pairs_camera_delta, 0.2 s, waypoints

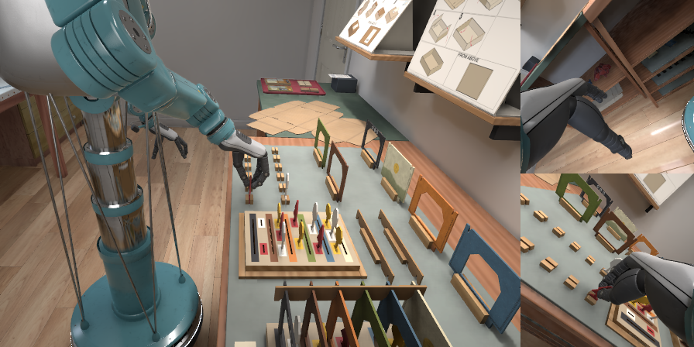R -24 19 798, 1 87 49, 100 -3 4, 0, tips 15 39 125, 21 54 125, 4 55 125. L -359 -70 1312, -7 87 49, -97 5 -22, 96, tips 15 12 123, 21 -106 124, 4 -106 125. Base. Camera 1317, 5 -87 -49

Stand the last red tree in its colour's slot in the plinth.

R: position x=+1 y=-9 z=-5 rotation rx=+0.4 ry=-0.3 rz=+0.4 grip=+1 thumb thumb_x=+1 thumb_y=+3 thumb_z=-1 index index_x=+0 index_y=-1 index_z=-1 middle middle_x=+0 middle_y=+0 middle_z=+0 | L: position x=+0 y=+0 z=+0 rotation rx=+0.1 ry=+0.2 rz=-0.6 | base forward=+0 left=+0 turn_left=+0.0
